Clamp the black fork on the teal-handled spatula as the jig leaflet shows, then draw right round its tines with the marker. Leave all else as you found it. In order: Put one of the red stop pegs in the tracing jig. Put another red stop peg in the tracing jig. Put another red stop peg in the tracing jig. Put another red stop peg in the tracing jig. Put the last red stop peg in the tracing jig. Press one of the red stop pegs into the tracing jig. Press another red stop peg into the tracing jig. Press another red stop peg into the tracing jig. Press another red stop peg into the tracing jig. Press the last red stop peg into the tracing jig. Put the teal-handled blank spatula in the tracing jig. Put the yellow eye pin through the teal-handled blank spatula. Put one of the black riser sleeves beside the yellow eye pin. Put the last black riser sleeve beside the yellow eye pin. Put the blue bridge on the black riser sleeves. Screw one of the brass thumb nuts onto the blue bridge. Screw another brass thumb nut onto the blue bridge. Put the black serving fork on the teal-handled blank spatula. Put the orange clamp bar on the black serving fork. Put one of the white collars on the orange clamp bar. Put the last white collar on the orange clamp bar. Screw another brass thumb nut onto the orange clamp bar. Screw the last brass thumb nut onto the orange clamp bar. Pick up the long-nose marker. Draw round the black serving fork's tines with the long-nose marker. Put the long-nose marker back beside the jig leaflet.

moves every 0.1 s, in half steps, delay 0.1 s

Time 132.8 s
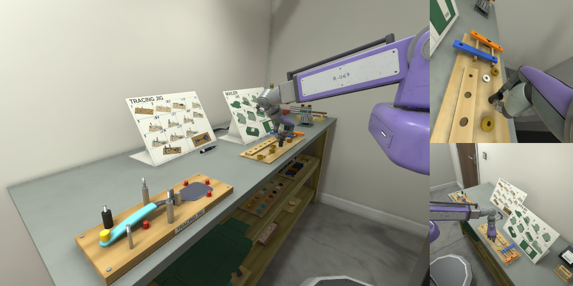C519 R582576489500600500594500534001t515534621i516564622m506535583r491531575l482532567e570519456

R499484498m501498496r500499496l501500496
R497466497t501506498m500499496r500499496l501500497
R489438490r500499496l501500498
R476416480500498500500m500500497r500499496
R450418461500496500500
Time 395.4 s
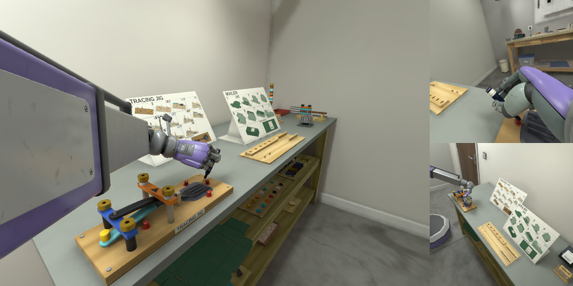C519 R499563402552560562582485445012t516532623i523560622m507556622r492528564l483531556e453533360

R497490497
R499490498t499515494m498490495
hold
R499496498
hold
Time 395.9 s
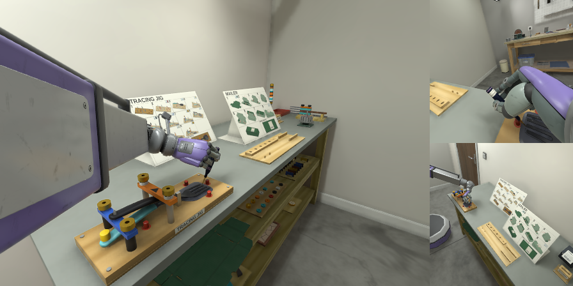C519 R498561401552560562582485445012t514532622i523560622m505556622r492528564l483531556e452531360

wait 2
R497498497
R493500494502500499500
R493502494
R497504497
R503504501
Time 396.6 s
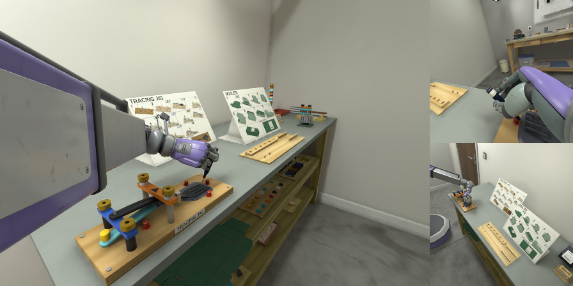C519 R497562401552559562582485445012t514532622i523560622m505556622r492528564l483531556e451532359

R504504505
R504502505
hold
R502498499
hold
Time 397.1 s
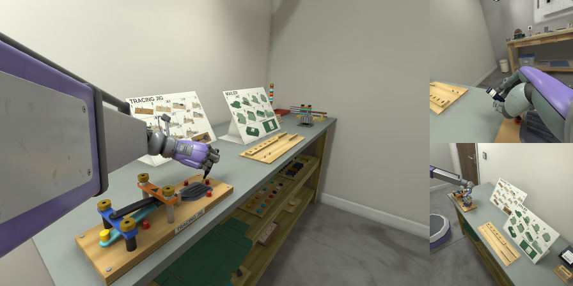C519 R498563402552559562582485445012t514532622i523560622m505556622r492528564l483531556e452533360

hold
R499500498
R497500499
R497500499
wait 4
R500500500
R500502500
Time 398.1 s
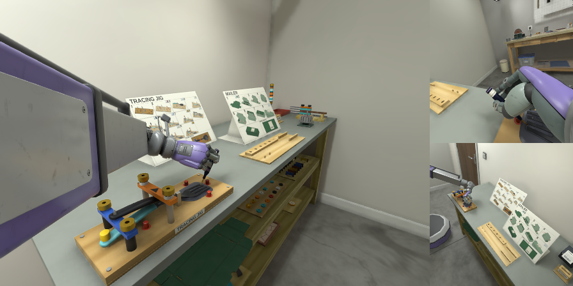C519 R498563402552559562582485445012t514532622i523560622m505556622r492528564l483531556e452533360

hold
hold
hold
hold
hold
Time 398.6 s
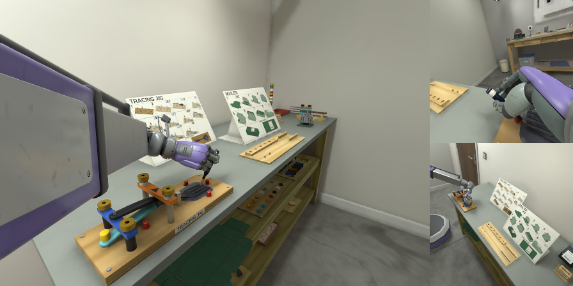C519 R498564402552559562582485445012t514532622i523560622m505556622r492528564l483531556e452534360

hold
hold
hold
hold
hold
